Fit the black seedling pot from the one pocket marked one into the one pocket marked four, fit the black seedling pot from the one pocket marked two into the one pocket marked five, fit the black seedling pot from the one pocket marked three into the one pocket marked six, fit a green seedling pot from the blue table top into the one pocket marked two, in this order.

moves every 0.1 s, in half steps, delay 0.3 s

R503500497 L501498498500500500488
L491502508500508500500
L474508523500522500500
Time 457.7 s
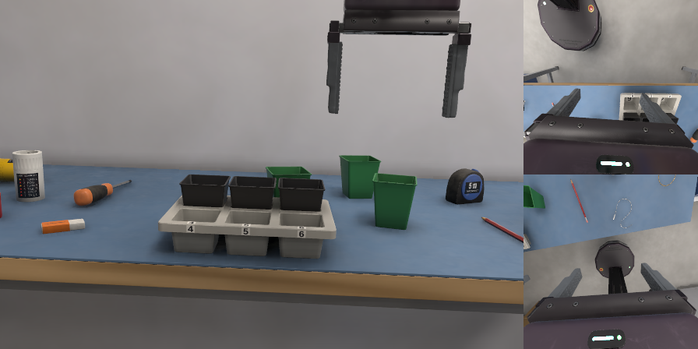C512 R626479384500600500599500487110e689413341 L534510379500600500401500513110e510425308

R501498498 L460512538500530500500
L454514544502534501500
L452514545502538501500
L452514545502538501500
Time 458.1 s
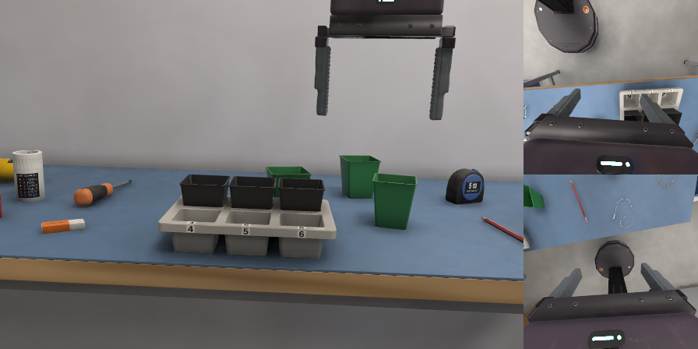C512 R627479384500600500599500487110e689413341 L529511384501600499404501527098e510424313

L452514545501536503500e495510547
L452514543501536503500e495512549
L452514543500538500500
L452514545500538500500
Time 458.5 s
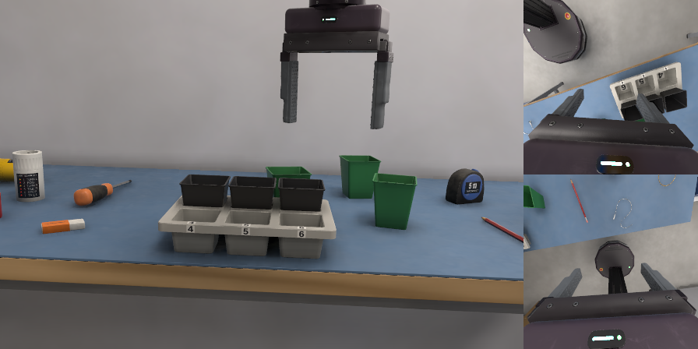C512 R627479384500600500599500487110e689413341 L518515395500600500415500553098e511424321

L453514546502538501500
L453514546502538501500
L452514545502536501500
L452514543502536501500
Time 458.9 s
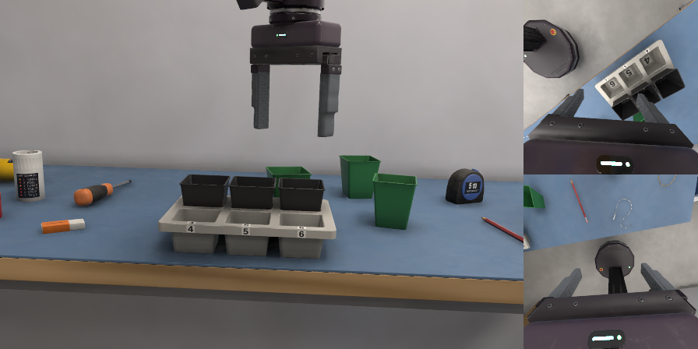C512 R626479384500600500599500487110e689412341 L507519405501600499434501575098e512425332

L452514543501538503500
L453514546501538503500
L453516546502536501500
L454520544502536501500
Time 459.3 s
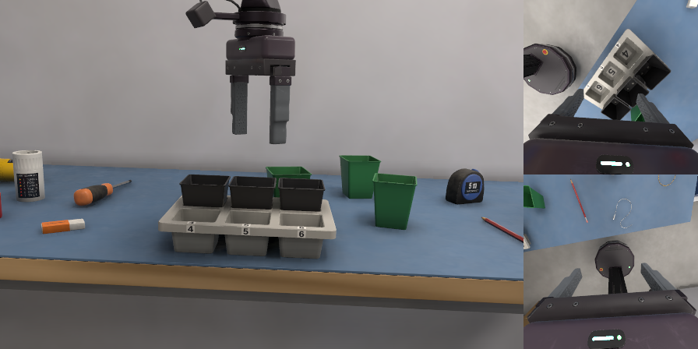C512 R626479384500600500599500487110e689412341 L495523415500600499458501591098e516427344

L455524542502538501500
L455528540502538501500
L464530532502532501500
L477528520502524501500
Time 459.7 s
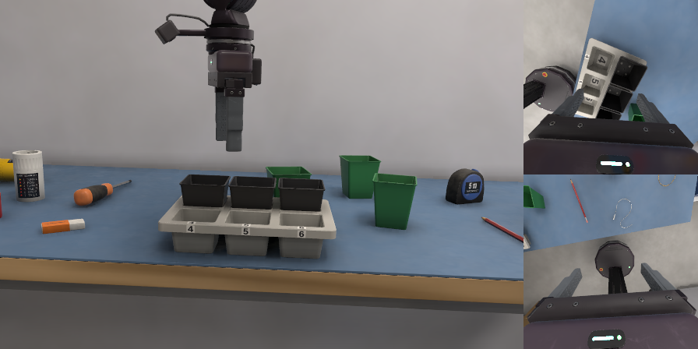C512 R626479384500600500599500487110e689412341 L485527426500600500486500599098e519433356

L489520507502516501500
hold
hold
hold
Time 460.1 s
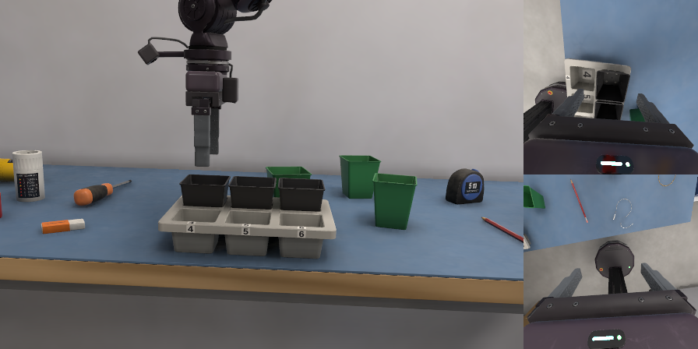C512 R626479384500600500599500487110e689412341 L479534431500600500505500600098e520439363

L503498499
hold
L501502498
L501518496
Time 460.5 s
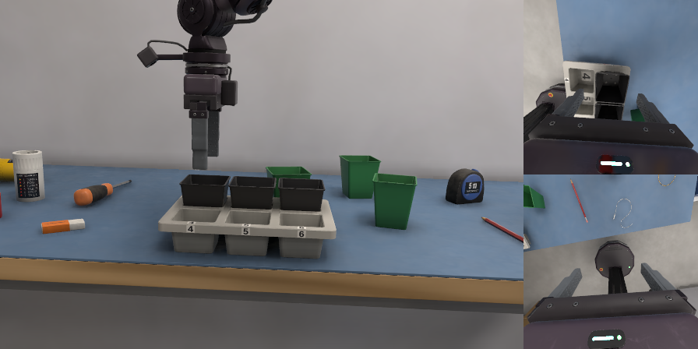C512 R627479384500600500599500487110e689412341 L479534431500600500506500600098e520440363

L499536496
L499542496
L501538498500500500466
L503530499
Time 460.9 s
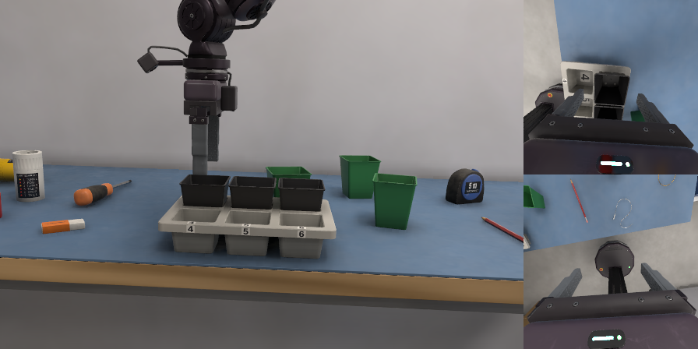C512 R627479384500600500599500487110e689412341 L479538431500600500505500600098e519442364

L503520497
L503508497
hold
hold
